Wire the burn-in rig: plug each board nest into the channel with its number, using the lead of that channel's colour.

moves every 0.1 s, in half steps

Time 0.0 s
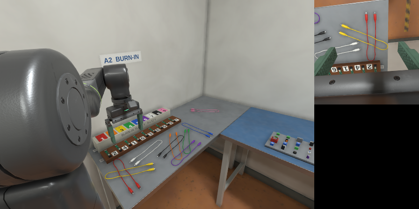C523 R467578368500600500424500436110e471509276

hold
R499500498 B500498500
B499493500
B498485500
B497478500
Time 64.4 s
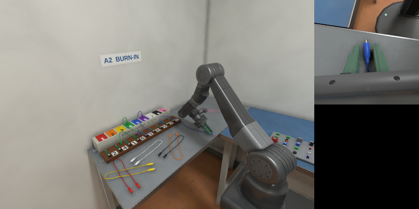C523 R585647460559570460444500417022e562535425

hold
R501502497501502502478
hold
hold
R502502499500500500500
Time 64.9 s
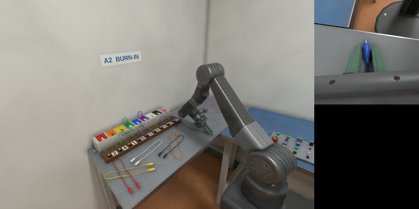C523 R585647460558571460443500418011e563535426

hold
hold
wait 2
R493478500502500503500
R478456503506500508500
R442448511511500517500
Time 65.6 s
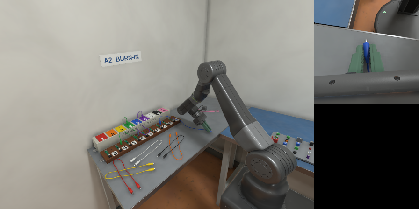C523 R581641461555574462444500417011e563532423

R408454517517500525500
R387466522521500531500
R380476524523500533500
R379482525521500534500
R379482525522500536500
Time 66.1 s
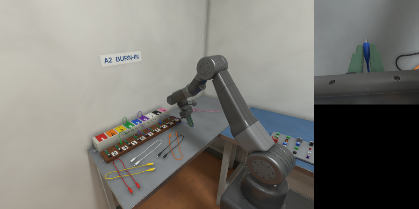C523 R549634468531593478444500417011e560525412

R380480526524500535500
R380478526524500535500
R377478526522500536500
R377476526522500536500
R378476527524500535500
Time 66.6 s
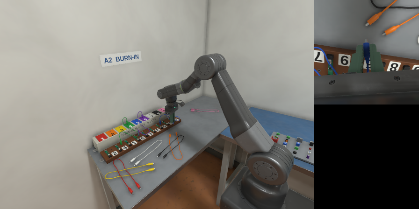C523 R516628475500600499444499417011e555523405

R380476526524500535500
R380476526525500536500
R377474526525500536500
R378472527524500535500
R380472526522500536500
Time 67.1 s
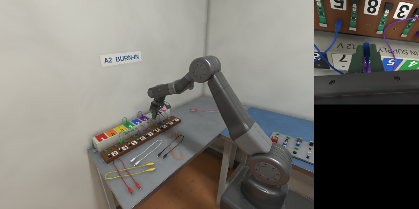C523 R486622482472594519444500417011e549524402

R380472526522500536500
R382474525524500535500
R384480526524500535500
R395494523521500531500
R429516517515500521500
